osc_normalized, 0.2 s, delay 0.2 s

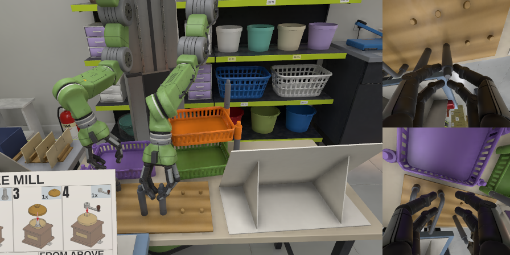R 329 -290 112, 10 25 -96, 0 97 25, 34, tips 18 -25 146, 18 25 146, -18 25 147, -18 -25 147. L 535 -180 101, 28 -21 -94, 60 80 0, 19, tips 19 19 146, 18 -16 146, -18 -10 146, -18 9 146. Base. Camera 1055 -283 613, -80 33 -50, 39 92 -3

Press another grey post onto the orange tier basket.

[0.000, 0.000, 0.000, 0.000, 0.000, 0.000, 0.45, 0.000, 0.000, 0.000, 0.000, 0.000, 0.000, 0.000, 0.000, 0.000, 0.000, 0.000, 0.000, -0.003, 0.013, 0.101, 0.001, 0.001, 0.007, 1.00, 0.000, -0.022, -0.017, 0.000, 0.024, -0.024, 0.000, 0.024, -0.026, 0.000, -0.022, -0.027, 0.000, 0.000, 0.000]
